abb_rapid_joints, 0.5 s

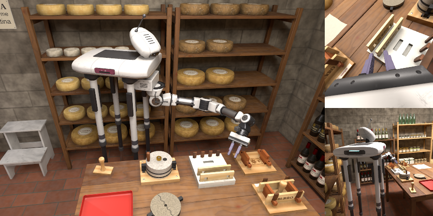R joints -15 83 75 68 59 79 63, 777 -343 133, -32 -67 -67, -91 41 2, 27. Torso joints 598. Base. Camera 579 -1317 951, -19 85 -50, 97 22 1
MoveAbsJ [-14.9,83.0,75.3,67.5,59.3,79.1,63.4], vmax, fine, tool0;
g_MoveTo 27.3;
Set_torso [598.2];
Set_base [0.0,0.0,0.0];

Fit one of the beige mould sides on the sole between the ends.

MoveAbsJ [-3.5,83.7,73.7,55.8,54.7,94.1,80.0], vmax, fine, tool0;
Set_base [-0.1,-0.1,0.0];
